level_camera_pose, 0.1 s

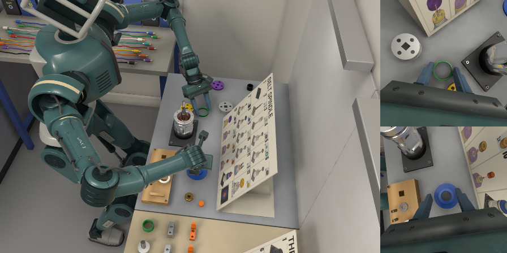R 34 1052 734, 6 86 50, 99 0 -12, 56. L 65 1085 1026, 27 87 -42, -84 1 -54, 48. Base. Camera 1103, 1 76 65, 100 -1 0
R509763434506586550599500488056 L516771507527587458416501446048 B500500500

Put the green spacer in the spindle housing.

L516769506527587458416501446037
